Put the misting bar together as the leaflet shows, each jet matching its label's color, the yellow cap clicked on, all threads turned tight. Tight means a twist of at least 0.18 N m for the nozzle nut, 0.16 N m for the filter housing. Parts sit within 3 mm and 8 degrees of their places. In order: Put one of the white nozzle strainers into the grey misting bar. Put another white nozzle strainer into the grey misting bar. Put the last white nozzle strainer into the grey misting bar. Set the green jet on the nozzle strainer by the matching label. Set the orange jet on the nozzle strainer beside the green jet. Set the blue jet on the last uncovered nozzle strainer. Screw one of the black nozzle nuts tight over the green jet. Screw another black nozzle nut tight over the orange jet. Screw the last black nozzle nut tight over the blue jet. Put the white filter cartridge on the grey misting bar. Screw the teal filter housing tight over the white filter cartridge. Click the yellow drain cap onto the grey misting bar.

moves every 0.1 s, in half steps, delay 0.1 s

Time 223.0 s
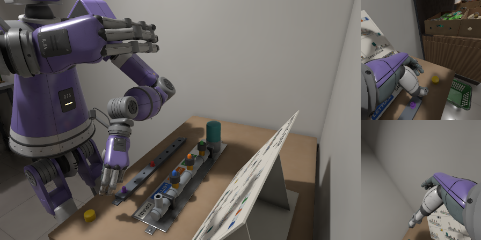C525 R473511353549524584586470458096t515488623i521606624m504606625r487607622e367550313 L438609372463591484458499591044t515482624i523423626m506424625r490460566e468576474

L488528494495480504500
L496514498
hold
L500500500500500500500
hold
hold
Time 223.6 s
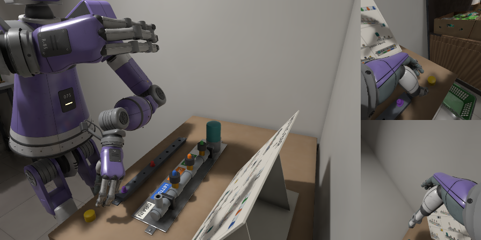C525 R473511354549524584586470458096t515488623i521606624m504606625r487607622e367550313 L436614371463590477447500585044t515482624i523423626m506424625r490460566e462580475

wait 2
L493512488
L485526476
L477534472
L478534476500498500500t500498501i500504500m500503500
L482530484t500496501i500506500m500505500
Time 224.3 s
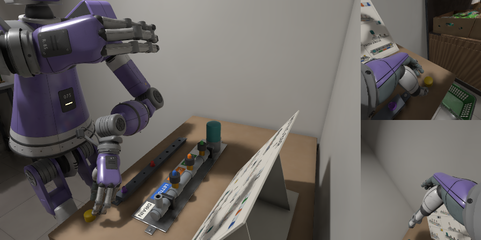C525 R473511353549524584586470458096t515488623i521606624m504606625r487607622e367550313 L432619366462590477447500585044t515482624i523424626m506424625r490460566e458583470

L487522490t500496500i500506500m500505500
Lt500495500i500506500m500505500
L497504500t500495500i500506500m500505500
Lt500496500i500506500m500505500e506496498
Lt500495500i500506500m500505500
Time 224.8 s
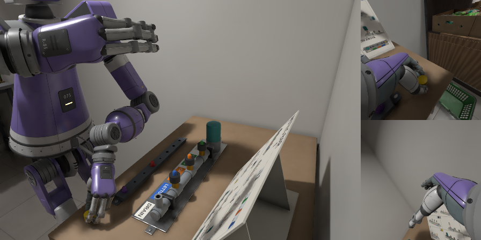C525 R473511354549524584586470458096t515488623i521606624m504606625r487607622e367550313 L430623364463590477447500585028t515476625i523433626m506431625r490460566e456584469

Lt500495500i500506500m500505501
Lt500500499i500501499m500505500
L500498500502498499500t500500499m500502500
L501480502502492499500t501489497i499507498m499503498r500500499
L507456502500486500500t502479495i499511498m499506497r500500497
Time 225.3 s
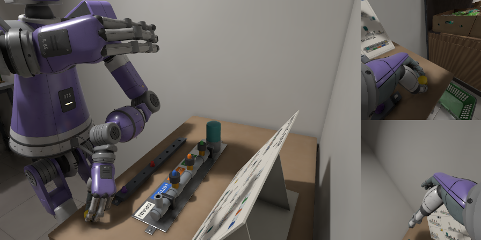C525 R473511353549524584586470458096t515488623i521606624m504606625r487607622e366550313 L430622364463590477446500584025t515476624i524436625m507436626r490460566e456584469

L524434501500480500500
L546422499500474500500r500500497
L570426497500472500500i498512496m500507497r500500497
L587440499500474500500t502480494m500509496e532482492
L601456500500474500500t502482495m500507497r500500497e537478495
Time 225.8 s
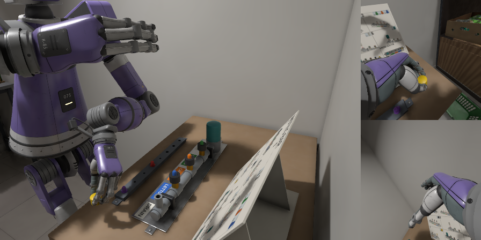C525 R472511354549524584586470458096t515488623i521606624m504606625r487607622e366550313 L442605364469590469429500571021t515473624i525437626m506436625r490460561e459582467

L608470500500472500500t502483496i498510497r500499497e533480499
L608484500500472500500e526484500
L604492498500474500500r500499498e522486498
L590502499500474500500e513492497
L570510500500474497500e503498495
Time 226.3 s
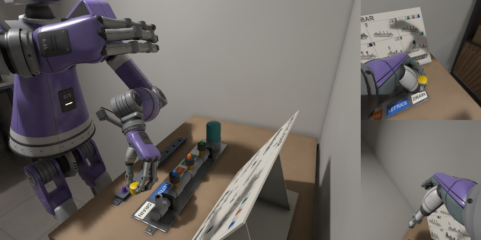C525 R473511354549524584586470458096t515488623i521606624m504606625r487607622e367550313 L470599363477590463414499551021t514473625i525437626m506436625r490459557e466578467

L544516500500478497500t503481494i498511496r500499499
L526516500499482498500t503482495i498510497m500506498
L510510500r500499499
hold
hold
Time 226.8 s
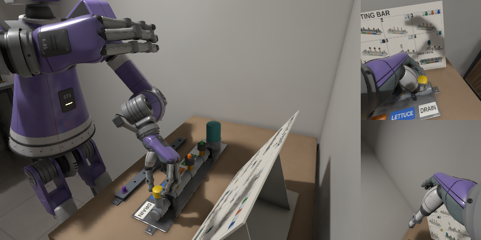C525 R473511354549524584586470458096t515488623i521606624m504606625r487607622e367550313 L479602363484590459407500537021t514473624i525437626m506436625r490457556e464579466

hold
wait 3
L498502501503500500500t504483495i498511496
L497504500506500501500
L496506498504500499500
L499510498
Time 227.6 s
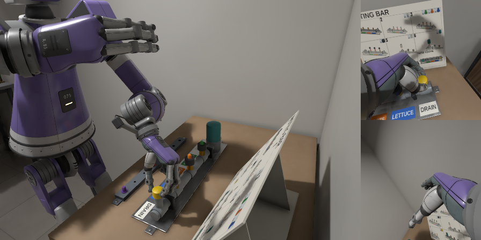C525 R473511354549524584586470458096t515488623i521606624m504606625r487607622e367550313 L479603363484591462407499538021t515473624i525437626m506436625r490457556e464579465

L500512500502500499500
L500512500
L500512500
L498510501
L498506501
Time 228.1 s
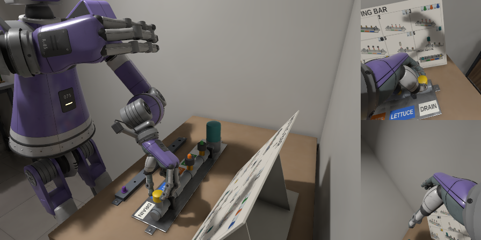C525 R473511353549524584586470458096t515488623i521606624m504606625r487607622e367550313 L479606363484591462407500538021t516473624i525437626m506436625r490457556e463580465

L500504500
hold
hold
L500508500t504472490i496517494m499512495
L500512500t505463484i496521492m499516493
L500516500t505458480i496524490m499518491
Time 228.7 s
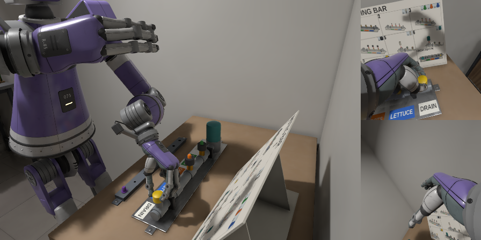C525 R472511354549524584586470458096t515488623i521606624m504606625r487607622e367550313 L479606363485591462407500538021t516473624i524437626m506437624r490457556e463580465

L498520501t506455476i496526488m499520490
L498524501t506453475i493527488m499521490
L500526500t506454475m499521489
L500526503t505454475i495526489
L497526500
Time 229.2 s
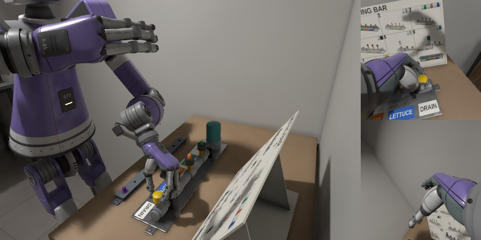C525 R472511354549524584586470458096t515488623i521606624m504606625r487607622e367550313 L479608363485591461407501537019t519472624i528439625m511437624r490457556e463580466

hold
hold
hold
L497518500
L497510500
L499504498
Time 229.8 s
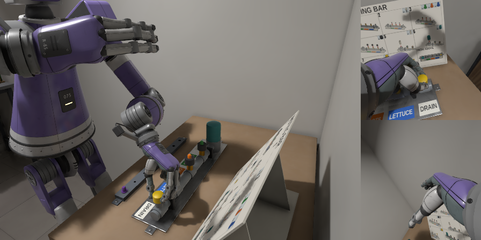C525 R473511354549524584586470458096t515488623i521606624m504606625r487607622e367550313 L479608363485591461407501537020t518472624i524438626m510436623r490457556e463580466

L499498498
L499498498
L499498498
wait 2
Lt503463484i497520492m496517493
L499498498498502501500t501486496i499507498m498506498
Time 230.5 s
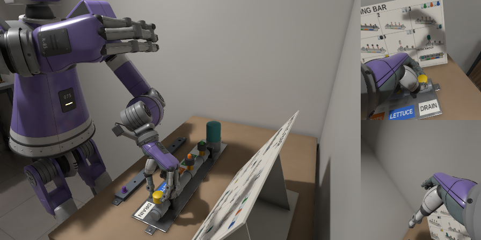C525 R473511354549524584586470458096t515488623i521606624m504606625r487607622e367550312 L479607363485591462407500537020t517472624i524437626m509436624r490457556e463580465

Lt500501500i500499500m501500500
Lt501501500m501498500
Lt500501500i499498500m502498500
Lt500501499m501497500
Lt500505499i500494499m500495500r500501502
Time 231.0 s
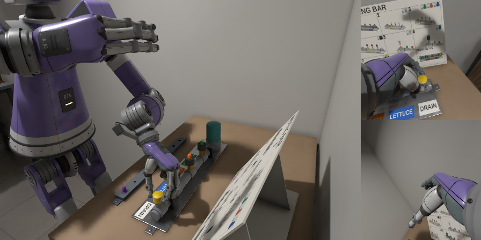C525 R473511354549524584586470458096t515488623i521606624m504606625r487607622e367550313 L479607363484591462408500538026t517475625i524434626m510433624r490457556e463580465

Lt499509500i500488499m499487501r500501505
L501492502t499504500i500494499m498493501r500502506
L501474502t498505500i500493500m497491501r500502506e513490497
L498452504t499508500i500491500m498490501r500501505
L494432508t499510500i500490500
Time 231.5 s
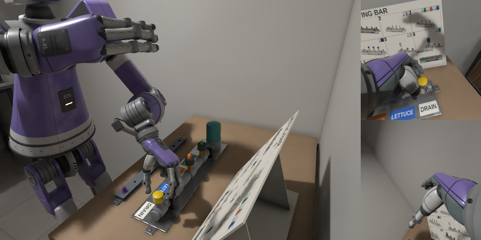C525 R473511354549524584586470458096t515488623i521606624m504606625r487607622e367550313 L479601363484591462408500538048t516484624i524422626m507419625r490460564e465578465

L485422520m499495500r500500502
L472422541t500503500m499500500
L460436558e512492524
L453454566
L453472566
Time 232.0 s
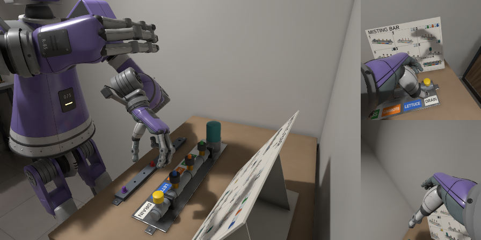C525 R473511354549524584586470458096t515488623i521606624m504606625r487607622e367550313 L471583375484591461407500538060t515491624i524416625m506415625r490460566e468576468

L459488557
L468498544
L477504532
L487506519
hold
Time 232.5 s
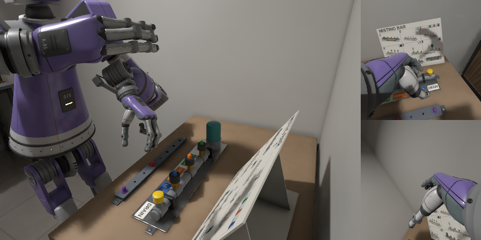C525 R473511354549524584586470458096t515488623i521606624m504606625r487607622e367550313 L463582386484591462407500538060t515491624i524416625m506415625r490460566e465578476

L498500501
hold
L500500500
hold
hold
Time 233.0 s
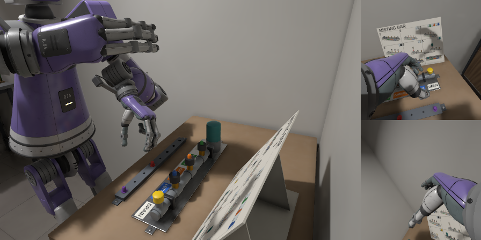C525 R473511354549524584586470458096t515488623i521606624m504606625r487607622e367550313 L463582386484591462408500538060t515491624i524416625m506415625r490460566e465578476

hold
hold
hold
hold
hold
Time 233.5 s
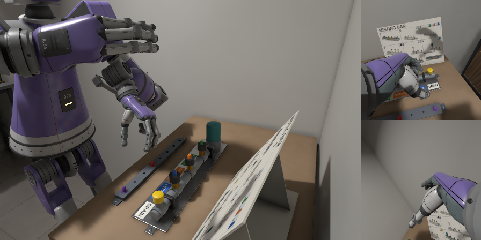C525 R473511354549524584586470458096t515488623i521606624m504606625r487607622e367550313 L463582386484591462408500538060t515491624i524416625m506415625r490460566e465578476

done
